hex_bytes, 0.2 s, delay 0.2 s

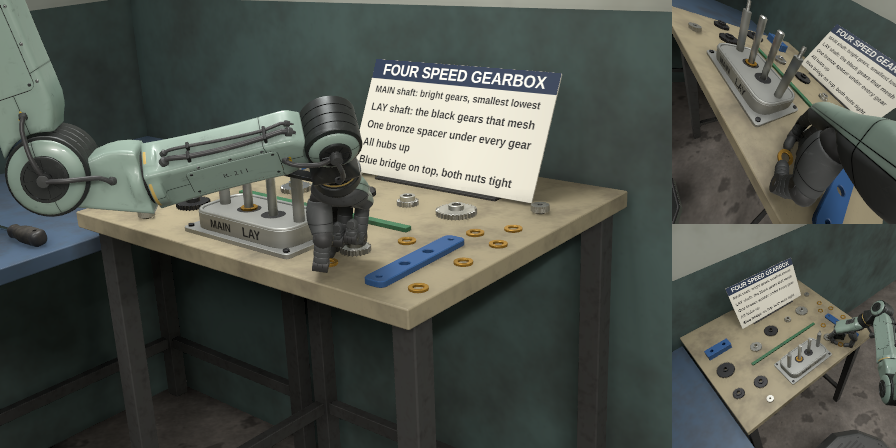R -43 491 1275, -12 99 2, 22 0 98, 11, tips 22 34 129, 24 76 131, 8 53 81, -13 50 73. Base. Camera 494, -2 32 95, 100 6 0

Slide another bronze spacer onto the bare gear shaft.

8A387063580C8147D8EDF800800800800800800800800800800800800800800800
